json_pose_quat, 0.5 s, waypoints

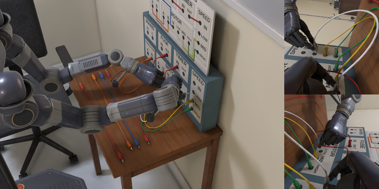R 657 -187 162, 74 7 -66, -7 100 4, 0, tips 17 37 125, 16 59 126, 7 45 63, -10 43 56, -22 42 51. L 656 -39 80, 75 -20 -63, -3 94 -35, 1, tips 17 -35 126, 17 -58 127, 7 -45 63, -10 -43 55, -22 -42 50. Base. Camera 137 -1064 1120, 27 67 -69, 91 -41 -3
{"right": {"position": [0.657, -0.187, 0.162], "rotation": [0.409, -0.022, 0.912, 0.030], "gripper": 0.000, "thumb": [0.017, 0.037, 0.125], "index": [0.016, 0.059, 0.126], "middle": [0.007, 0.045, 0.063], "ring": [-0.010, 0.043, 0.056], "little": [-0.022, 0.042, 0.051]}, "left": {"position": [0.656, -0.039, 0.080], "rotation": [0.404, -0.087, 0.898, -0.153], "gripper": 0.001, "thumb": [0.017, -0.035, 0.126], "index": [0.017, -0.058, 0.127], "middle": [0.007, -0.045, 0.063], "ring": [-0.010, -0.043, 0.055], "little": [-0.022, -0.042, 0.050]}, "base": [0.000, 0.000, 0.000]}

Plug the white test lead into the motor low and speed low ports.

{"right": {"position": [0.657, -0.188, 0.163], "rotation": [0.409, -0.021, 0.912, 0.030], "thumb": [0.015, 0.048, 0.122], "index": [0.017, 0.049, 0.122]}, "left": {"rotation": [0.401, -0.089, 0.899, -0.153], "gripper": 0.000, "thumb": [0.017, -0.050, 0.121], "index": [0.018, -0.044, 0.123], "middle": [0.007, -0.045, 0.064], "little": [-0.022, -0.042, 0.051]}, "base": [0.001, 0.000, 0.001]}
